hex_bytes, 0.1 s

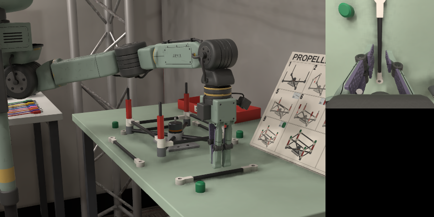R 121 342 1031, 0 100 0, -39 0 92, 24. Base. Camera 389, -1 21 98, 100 3 0

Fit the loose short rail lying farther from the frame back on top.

7F57FD86A800800800CD2800800800
